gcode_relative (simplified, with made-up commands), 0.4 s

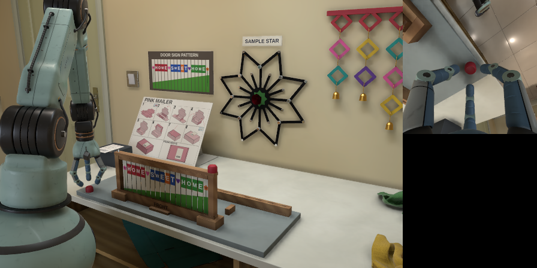R 254 279 60, 0 0 -100, -52 86 0, 45, tips 0 -31 146, 27 15 147, -26 16 146. Base. Camera -364 -849 522, 71 66 -24, 68 -73 -2

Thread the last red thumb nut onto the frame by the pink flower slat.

G91 G1 X-3.3 Y-2.0 Z-18.8 A0.0 B0.0 C0.5 S33.5
M100 (thumb) 0.0 7.6 0.9
M100 (index) -6.9 -3.7 -0.6
M100 (middle) 5.0 -3.2 -0.1
